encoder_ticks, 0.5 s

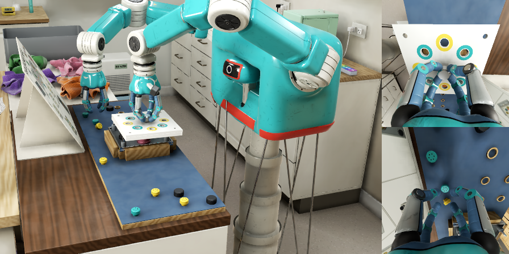R joints 91 52 -89 86 101 -78 -78, 519 -223 77, -1 0 -100, -62 78 0, 30, tips 0 -22 124, 21 0 123, 0 22 123, -22 0 123. L joints 123 33 -113 94 -51 61 109, 438 55 138, -1 -1 -100, 72 69 -1, 17, tips 0 14 121, 17 0 123, 0 -17 123, -14 0 122. Torso joints 446. Base. Camera 847 1300 656, -37 -84 -39, -92 39 3
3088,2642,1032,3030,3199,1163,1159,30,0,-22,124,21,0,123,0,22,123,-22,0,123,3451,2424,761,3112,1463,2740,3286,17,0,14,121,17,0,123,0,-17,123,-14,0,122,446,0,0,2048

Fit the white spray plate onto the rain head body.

3087,2642,1031,3031,3198,1164,1159,30,0,-22,124,22,0,123,0,22,123,-22,0,123,3447,2285,790,2992,1493,2755,3303,3,0,-14,100,-26,-2,83,1,26,82,24,-2,86,447,0,0,2048
